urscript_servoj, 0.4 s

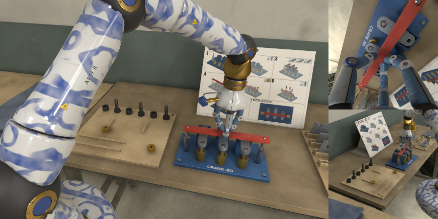R joints 18 40 -30 83 21 63 -53, 478 -321 105, -1 0 -100, 100 1 -1, 13, tips 0 -24 149, 7 6 148, -7 6 148. Torso joints 513. Base. Camera -106 -269 537, 81 20 -54, 24 -97 0
servoj([0.3075, 0.7050, -0.5313, 1.4560, 0.3734, 1.0921, -0.9176])
rq_move(231)
set_thumb([0.000, -0.024, 0.149])
set_index([0.007, 0.006, 0.148])
set_middle([-0.007, 0.006, 0.148])
set_torso([0.513])
set_base([0.000, 0.000, 0.0000])

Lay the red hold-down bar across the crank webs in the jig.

servoj([0.3093, 0.7153, -0.5255, 1.4664, 0.3779, 1.0728, -0.9202])
rq_move(255)
set_thumb([0.000, -0.009, 0.142])
set_index([0.003, -0.004, 0.143])
set_middle([-0.005, -0.003, 0.145])
